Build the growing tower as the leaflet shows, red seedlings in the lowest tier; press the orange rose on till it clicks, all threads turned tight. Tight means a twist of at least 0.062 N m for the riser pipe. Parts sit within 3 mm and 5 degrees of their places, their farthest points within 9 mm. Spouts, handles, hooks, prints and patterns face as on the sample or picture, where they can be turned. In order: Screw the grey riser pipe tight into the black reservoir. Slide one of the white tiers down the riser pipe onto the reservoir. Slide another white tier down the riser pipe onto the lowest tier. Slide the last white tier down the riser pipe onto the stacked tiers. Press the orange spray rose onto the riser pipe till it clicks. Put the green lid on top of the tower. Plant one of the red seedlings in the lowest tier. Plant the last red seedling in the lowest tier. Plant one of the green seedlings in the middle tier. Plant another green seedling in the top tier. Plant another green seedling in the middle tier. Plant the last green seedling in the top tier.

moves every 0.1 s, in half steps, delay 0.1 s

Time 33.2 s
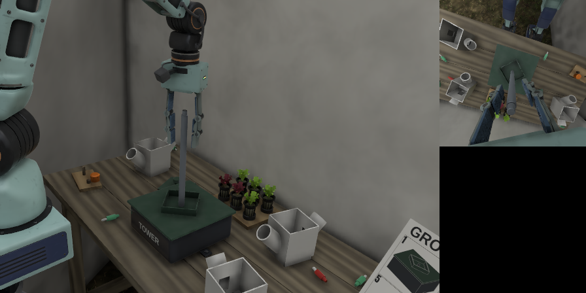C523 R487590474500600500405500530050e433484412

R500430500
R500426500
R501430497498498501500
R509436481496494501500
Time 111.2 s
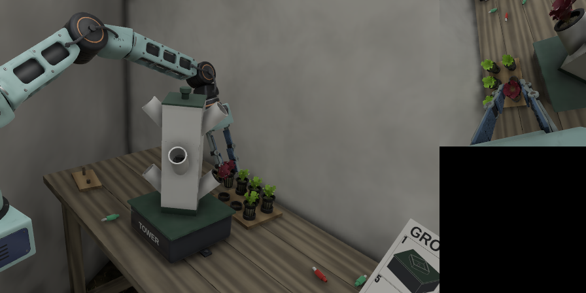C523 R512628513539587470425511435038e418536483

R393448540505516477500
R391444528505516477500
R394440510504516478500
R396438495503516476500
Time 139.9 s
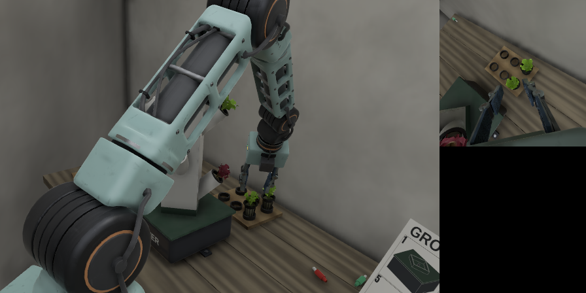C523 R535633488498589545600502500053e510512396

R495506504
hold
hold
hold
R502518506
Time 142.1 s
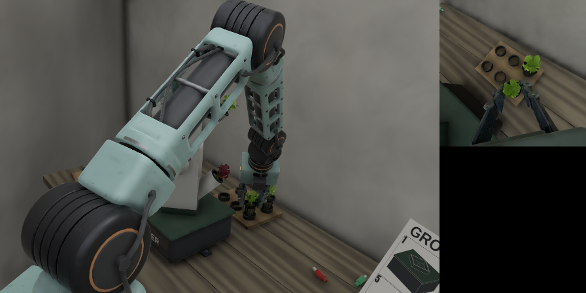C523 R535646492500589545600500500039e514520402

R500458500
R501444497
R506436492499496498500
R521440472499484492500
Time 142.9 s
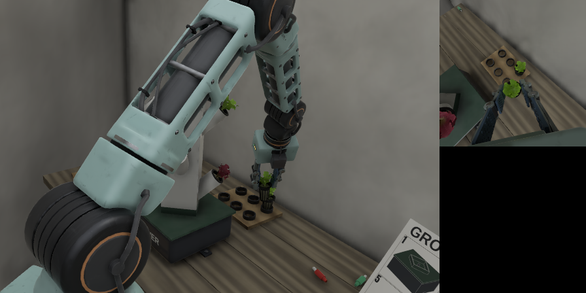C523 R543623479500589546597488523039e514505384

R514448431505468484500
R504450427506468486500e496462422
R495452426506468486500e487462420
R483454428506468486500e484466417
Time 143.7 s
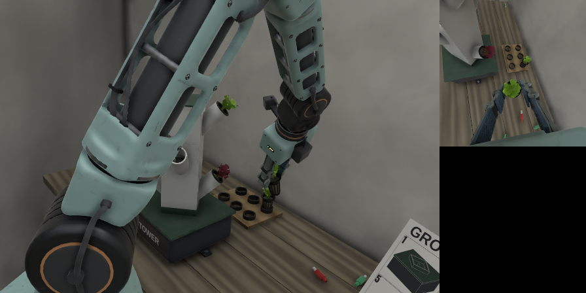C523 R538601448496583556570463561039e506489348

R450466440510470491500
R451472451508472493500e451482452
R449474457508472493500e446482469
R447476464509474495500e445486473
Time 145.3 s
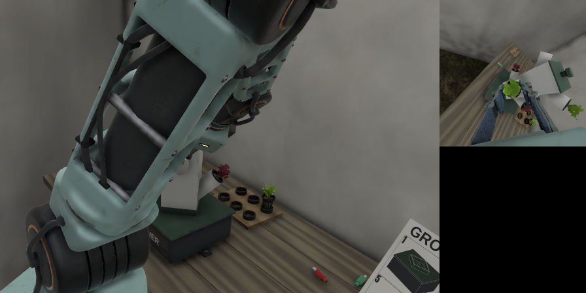C523 R485581436459563566504429571039e508495312

hold
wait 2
R501500502
R501502516501500502500
R501506531
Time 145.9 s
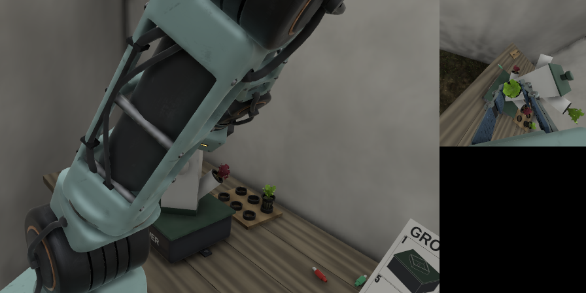C523 R485581436459563566505429570039e509495314

R503514535503500501500e546514532
R501522531503500501500e550520532
R503526529
R502526527
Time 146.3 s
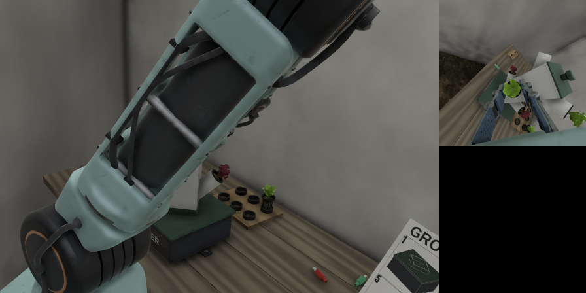C523 R486585444457562566506429570039e519498322

R503520522
R503514516
R501508508
hold
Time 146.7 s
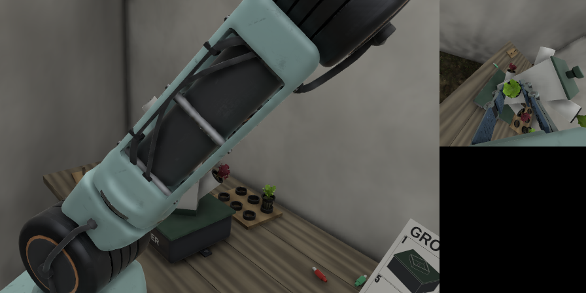C523 R486589448458562566506429570039e523500327

hold
R500500500
hold
R500500500500500500514
hold
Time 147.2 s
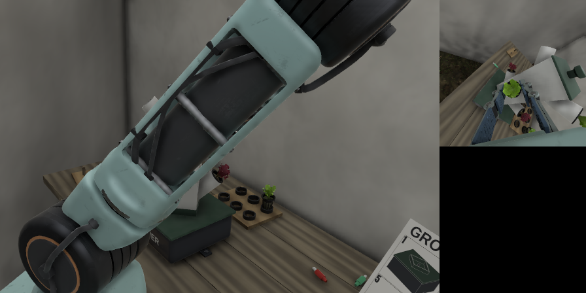C523 R486589448458562566506429570039e523500327

hold
hold
hold
hold
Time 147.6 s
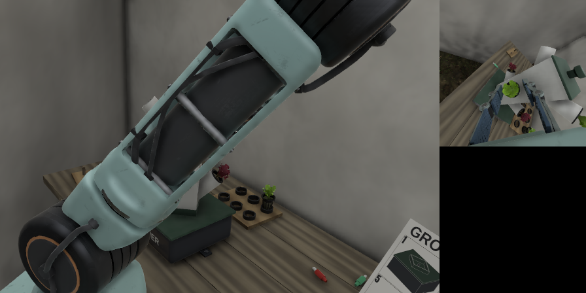C523 R486589448458562566506429570053e523500327

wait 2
R504486486
R510474472
R524472463496506501500
R538480469492512502500
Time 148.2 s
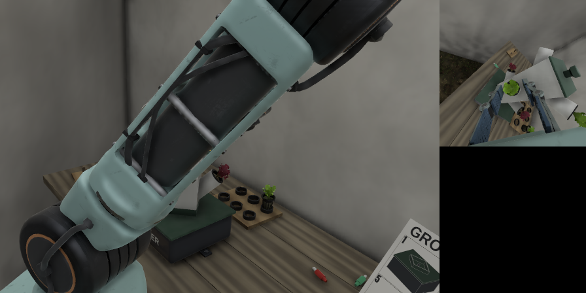C523 R488586444458562567506429570053e517498320

R555506489488518502500
R571530511484526503500
R577542524481530506500
R575542526481530506500
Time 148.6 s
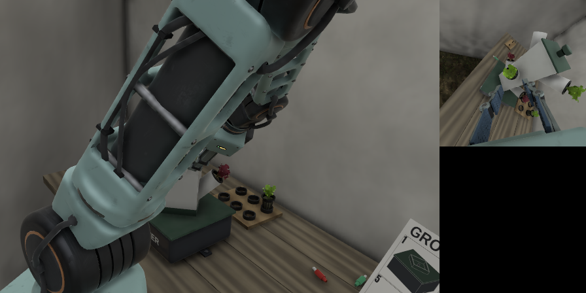C523 R501588443468568566520437575053e512494325

R574542529483530505500
R572544534483530505500
R568544537483530505500
R566542542483530507500
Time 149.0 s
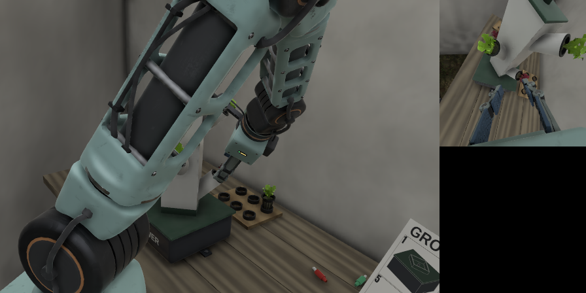C523 R517598450478575562540449576053e514493340

R563542547484532509500
R557542549486530509500
R554544552487532511500
R552546557487532512500
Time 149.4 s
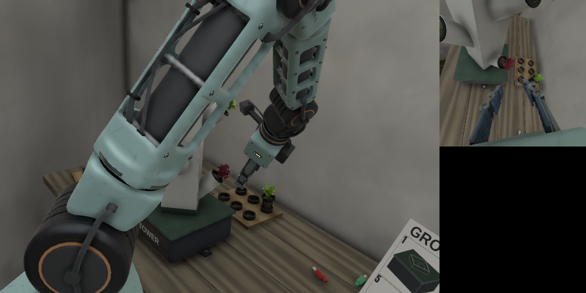C523 R530609460485581556560462571053e518497358

R547546561488530514500
R543544562488530514500
R540546567488532514500
R535546571490530514500
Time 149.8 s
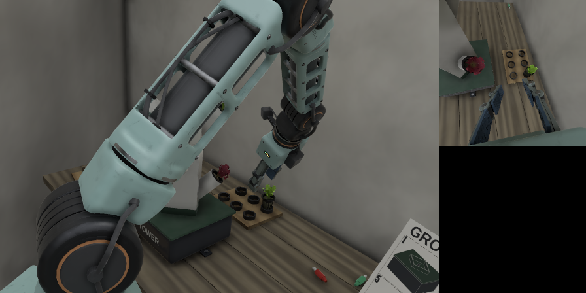C523 R541619473488586550578477558053e521505376

R531544572490530516500
R527542571493530517500
R521542573495530516500
R518540570495528516500
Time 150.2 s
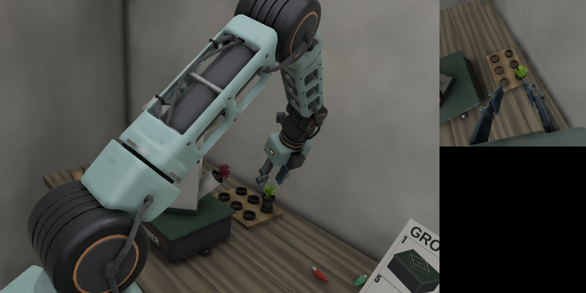C523 R547629489488588546591491540053e522519393

R514530557496522514500
R510520539499516509500
R505508517
hold
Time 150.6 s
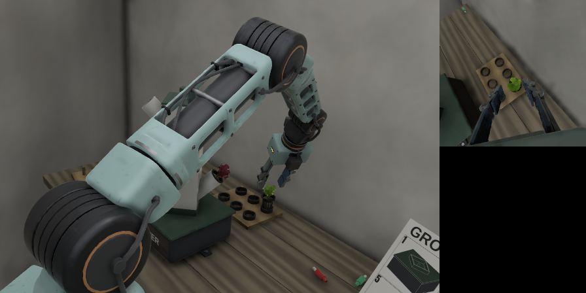C523 R550635500487589545596500527053e522528401

R500500500
R500500500500502500500
hold
hold
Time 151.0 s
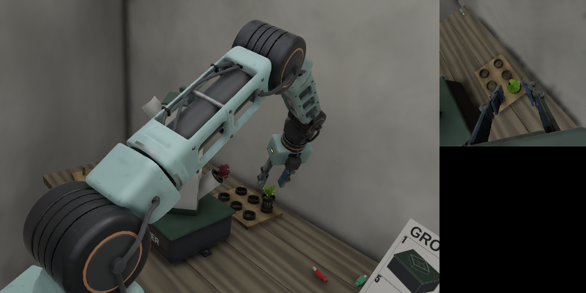C523 R550635500488588545597500526053e522528401

hold
R501518502
R500536506
R499544509
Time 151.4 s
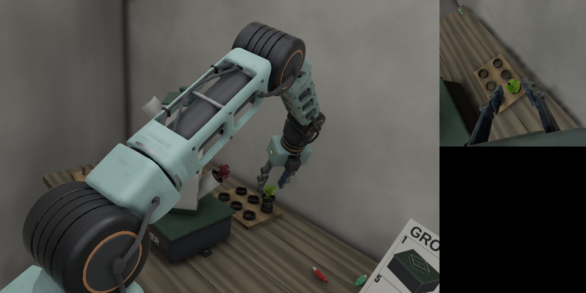C523 R550639501488588545597500526053e523530402

R498538507
R499532504502500499500
R499524504
R501514502
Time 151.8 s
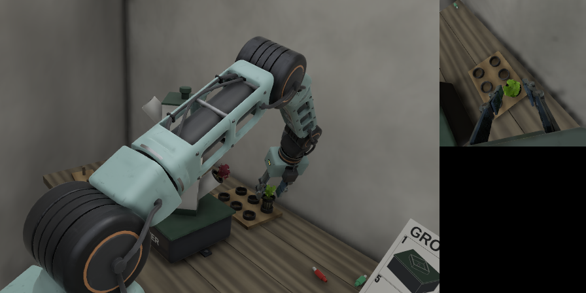C523 R550646502488588546597500526053e524535404

R501504502
hold
R500500500500500500485
hold
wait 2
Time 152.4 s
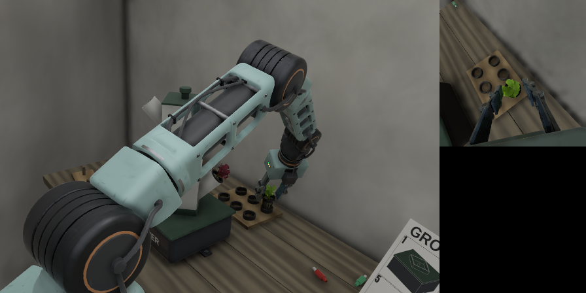C523 R550646502488588546597500526053e524535404

hold
hold
hold
hold
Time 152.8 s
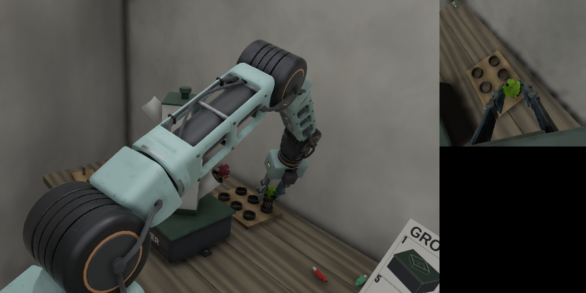C523 R550646502488588546597500526039e524535404

hold
hold
R500480500
R498458501
R498438501
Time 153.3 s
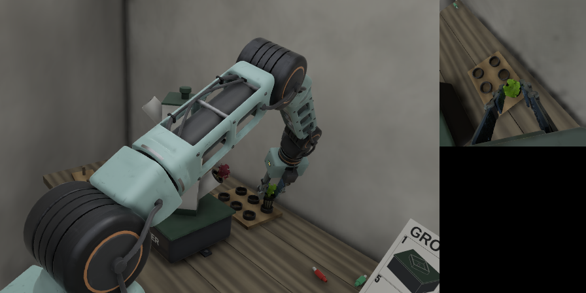C523 R550642502488588546597499526038e523532403

R496432501499498498500
R494416508498498492500
R488398514498500488500
R481386519498500486500e435440500
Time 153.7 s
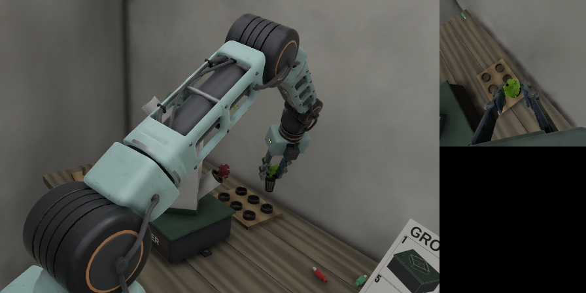C523 R548623504492589545596495526038e516522402

R476386518497500484500
R468384518499500484500
R460388513499500484500
R451388509497500484500
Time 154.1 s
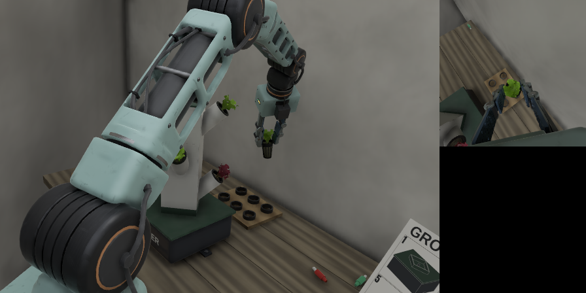C523 R542597508504589545595483526038e502510400

R442394508496500482500
R434398504498500482500
R427406500499500484500
R419412496497500484500
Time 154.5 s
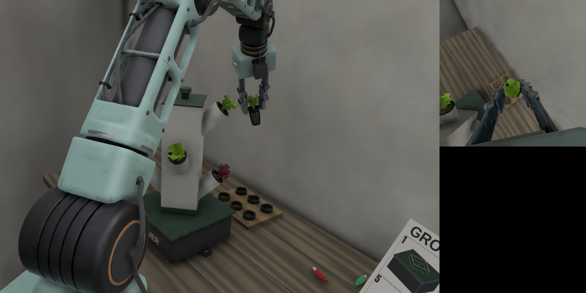C523 R528575508515589544592471526038e487500395

R412418492497500484500
R404426488497498484500
R402436483497498484500
R395446481497500484500
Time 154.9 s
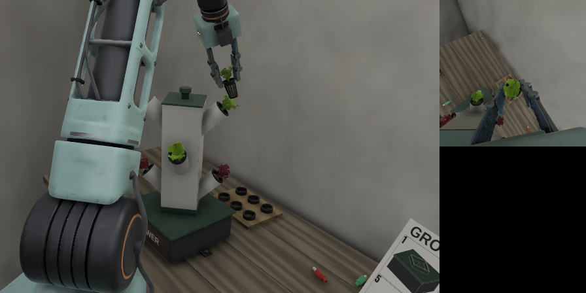C523 R507558506526587542587460528038e473494389

R392452476497500484500
R388462470497500484500
R391470467497500484500
R387480462497500484500
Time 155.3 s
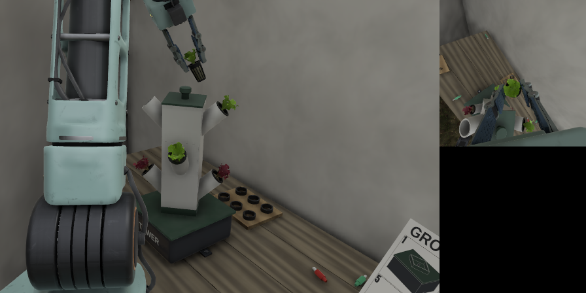C523 R483549499537583541582450528038e462490382

R387490456497500484500
R394504450497500484500
R400514443497500484500
R415528437497500484500
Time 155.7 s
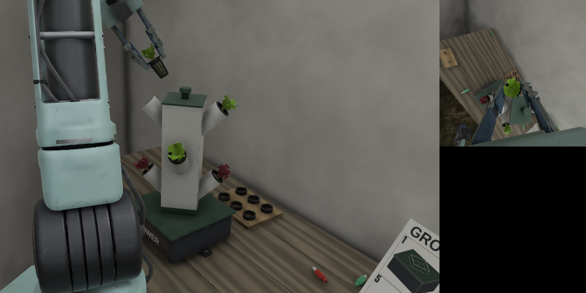C523 R459548488547578541575440528038e454489376

R435540434498500486500
R462538447499500490500
R479532460498500492500
R491518480
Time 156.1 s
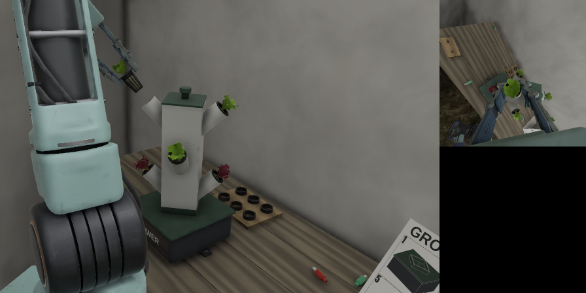C523 R449556476554573541569433528038e451487371

hold
hold
hold
R500500500
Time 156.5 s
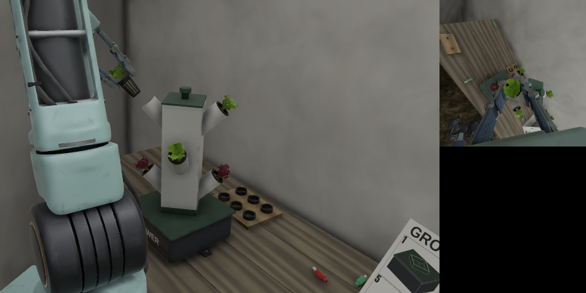C523 R449557476555574540569433529038e451487371

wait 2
R515510501499500498500
R528520504501500496500
R534526502
R532528496501500497500
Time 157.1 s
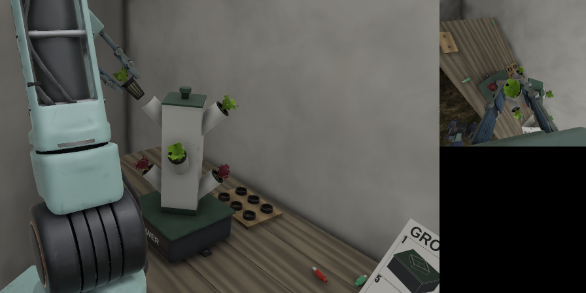C523 R453560476556573540567432529038e452487371

R532528496
R529528497
R525524498
R518518498
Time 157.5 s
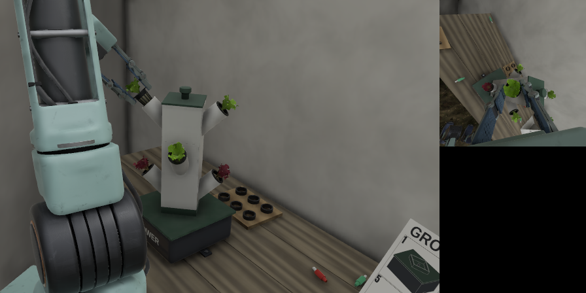C523 R460566476557572540567431528038e453487370

R508510498
hold
R500502500
hold
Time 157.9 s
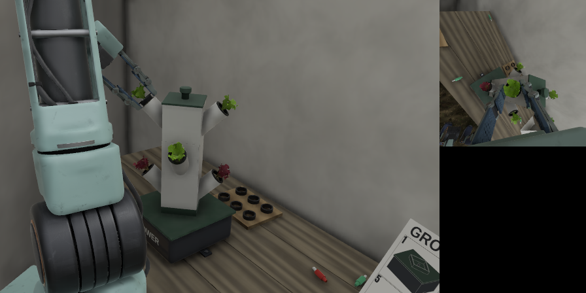C523 R461567475557572541567431528038e454487370

R500502500500502500515
hold
hold
hold
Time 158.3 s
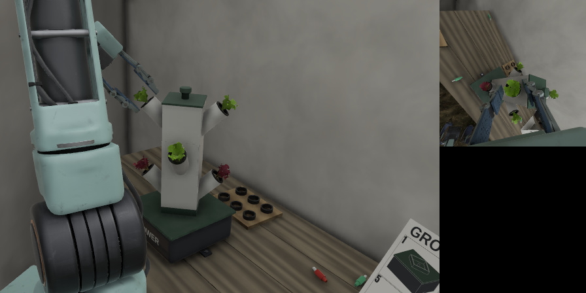C523 R461568475557572540567431528053e453487370

hold
hold
R489486497
R477472495
R466462492
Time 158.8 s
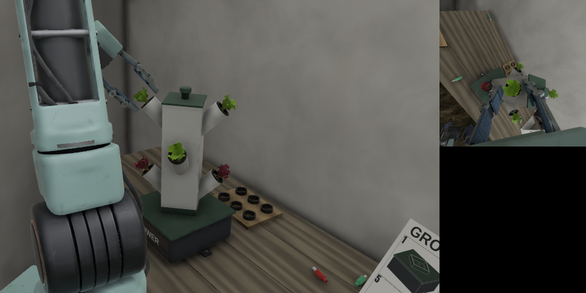C523 R460566475557572540567431528053e453487370

R459454490
R448442494
R438436497
R438438497
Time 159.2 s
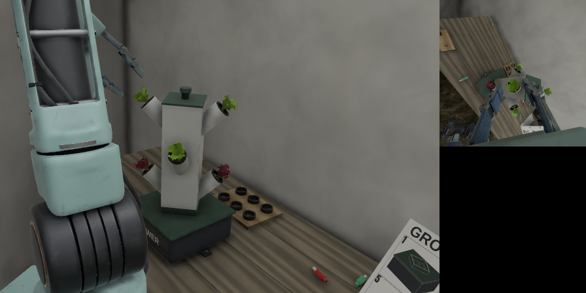C523 R449554473557572540567431528053e451487369

R447446498
R460460500
R473472500
R487486500500498500500
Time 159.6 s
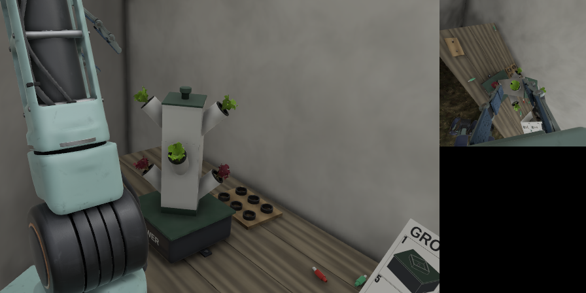C523 R439544473557572540567431528053e448488371

hold
R500500500500500500500
hold
R500500500
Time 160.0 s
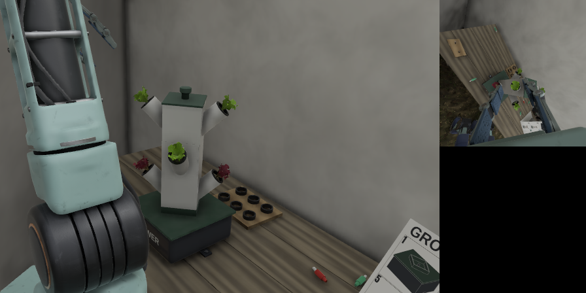C523 R438543473556572540567432528053e448488371

hold
hold
hold
hold
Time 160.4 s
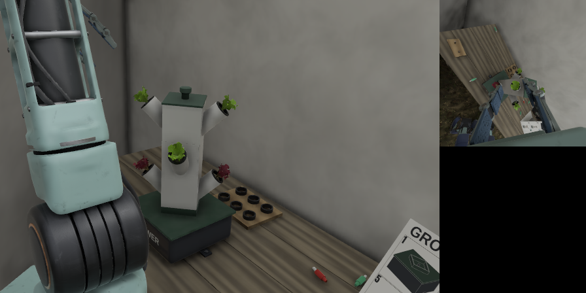C523 R438543473557572540567432528053e448488371

hold
hold
hold
hold
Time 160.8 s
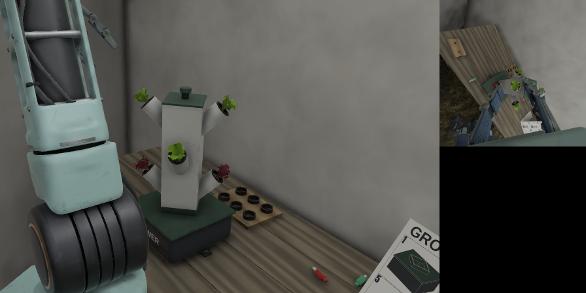C523 R438543473557572540567432528053e448488371

hold
hold
hold
hold
